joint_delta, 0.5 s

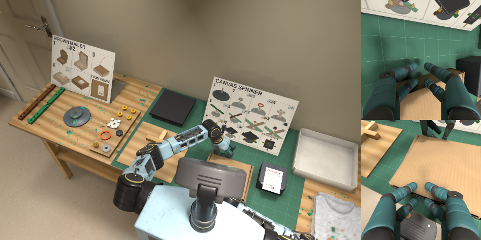R joints 29 30 -79 127 1 -80 154, 356 17 79, 55 29 -78, 40 -92 -6, 13, tips 19 -14 131, 19 15 131, -19 14 131, -19 -14 131. L joints 49 17 -56 66 61 -67 124, 578 36 50, 17 -41 -90, -4 -91 41, 11, tips 18 14 131, 19 -14 131, -19 -14 131, -19 14 131. Torso joints 747. Base. Camera -227 -53 1270, 58 25 -78, 40 -92 0

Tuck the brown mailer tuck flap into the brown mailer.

R414504479464326563513499t500500500i500499500m500508502r500500500 L499499499499499502501501t500500500i500500500m500501500r500502500 B500500500
